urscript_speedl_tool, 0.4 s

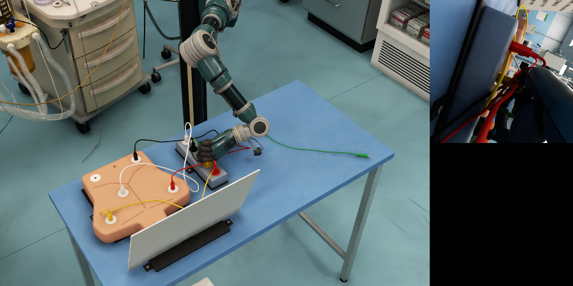R -69 1270 1288, -88 35 34, -35 1 -94, 0, tips 17 36 106, 18 58 108, 7 44 67, -10 41 60, -22 41 54. Base. Camera 1340, -1 69 72, 100 1 0

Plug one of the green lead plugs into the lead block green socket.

speedl(in_tool([0.002, -0.001, -0.001, 0.01, -0.01, 0.00]), a=5)
rq_move(228)
set_thumb([0.001, -0.013, 0.004])
set_index([-0.003, 0.016, 0.002])
set_middle([-0.002, 0.002, 0.016])
set_ring([0.000, -0.002, 0.003])
set_little([0.001, -0.002, 0.005])
set_base([0.000, 0.000, 0.000])
